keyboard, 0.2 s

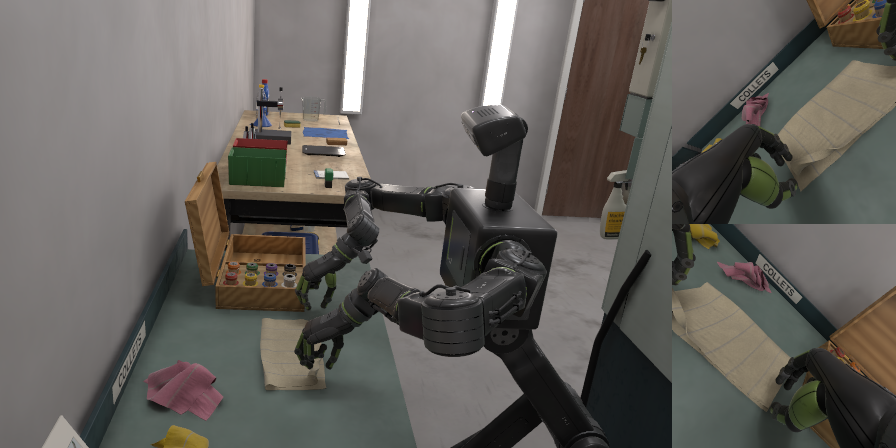R -3 731 1377, -4 100 0, -97 -4 -23, 25, tips 15 27 124, 24 67 125, 6 67 125, -10 41 66, -21 39 60. L 13 732 1116, -1 100 0, 100 1 -8, 24, tips 15 -27 124, 24 -66 126, 7 -67 125, -10 -41 65, -22 -40 60. Base. Camera 792, 2 35 94, 100 -7 0

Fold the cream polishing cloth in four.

R> r14 w1 x1 L> a1 r15 ring 0 1 1
